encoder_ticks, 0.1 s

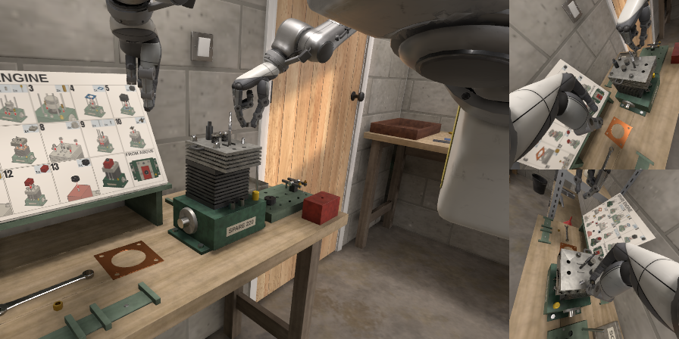R joints 113 60 -118 120 82 -20 31, 610 -85 292, 0 0 -100, 54 84 1, 1, tips 17 39 134, 17 63 135, 7 49 68, -12 47 60. L joints 88 79 -80 129 77 -52 43, 595 193 351, 0 0 -100, -82 58 0, 5, tips 16 -34 134, 17 -65 134, 6 -47 79, -11 -43 70. Torso joints 692. Base. Camera 42 512 422, 64 -71 -29, -73 -68 6
3335,2726,704,3418,2984,1824,2405,1,17,39,134,17,63,135,7,49,68,-12,47,60,3052,2942,1143,3516,2924,1458,2535,5,16,-34,134,17,-65,134,6,-47,79,-11,-43,70,692,0,0,2048

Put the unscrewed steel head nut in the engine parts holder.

3334,2770,701,3442,2928,1798,2478,0,17,50,131,19,52,132,7,49,68,-12,46,60,3052,2941,1143,3515,2924,1458,2535,6,16,-34,134,16,-67,135,6,-47,80,-11,-43,72,692,0,0,2048
